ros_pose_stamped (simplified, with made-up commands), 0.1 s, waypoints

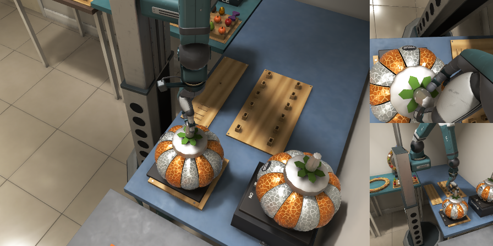R 222 -350 248, 34 -48 -81, -47 66 -59, 18, tips 15 24 124, 15 70 125, 7 44 63. Base. Camera 419 -864 978, -23 56 -79, 92 38 0
pose: {position: {x: 0.2219, y: -0.3505, z: 0.2484}, orientation: {x: -0.290, y: 0.906, z: -0.294, w: 0.096}}
gripper: {position: 0.0180}
thumb: {thumb_x: 0.0148, thumb_y: 0.0238, thumb_z: 0.1240}
index: {index_x: 0.0154, index_y: 0.0697, index_z: 0.1251}
middle: {middle_x: 0.0068, middle_y: 0.0440, middle_z: 0.0627}
base: {forward: 0.0000, left: 0.0000, turn_left: 0.000}

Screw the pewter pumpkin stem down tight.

pose: {position: {x: 0.2227, y: -0.3523, z: 0.2484}, orientation: {x: -0.290, y: 0.937, z: -0.179, w: 0.079}}
gripper: {position: 0.0207}
thumb: {thumb_x: 0.0148, thumb_y: 0.0225, thumb_z: 0.1239}
index: {index_x: 0.0155, index_y: 0.0712, index_z: 0.1250}
middle: {middle_x: 0.0063, middle_y: 0.0440, middle_z: 0.0697}
